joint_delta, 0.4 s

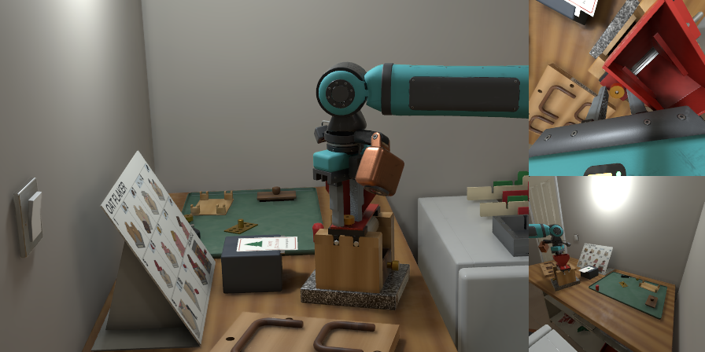R joints 11 -15 103 0 91 -140, 492 -82 161, 0 -1 -100, -77 -64 0, 32. Base. Camera 556 1390 616, 5 -97 -25, -100 -4 -5

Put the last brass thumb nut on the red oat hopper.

R501502482500517503505 B500500500
